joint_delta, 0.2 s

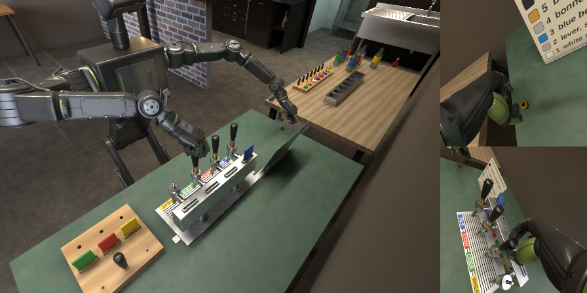R joints 116 36 -110 107 -89 47 -149, 490 -51 1070, 0 1 -100, 74 68 0, 25, tips 15 29 124, 24 70 125, 6 68 125, -10 40 66, -21 39 60. L joints 75 77 -101 65 99 -28 -1, 493 609 852, 0 -1 -100, -98 -21 0, 19, tips 17 -23 106, 17 -70 108, 6 -43 74, -10 -40 66, -22 -39 60. Torso joints 438. Base. Camera 903 -372 1590, -49 54 -69, 72 70 3

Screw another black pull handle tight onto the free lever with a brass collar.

R513470497537372583788484t500505499i500498500m500495499r500500499l500500499 L498499500498502501498501t500500500i500500500m500500500r500500500l500500499 B500500500
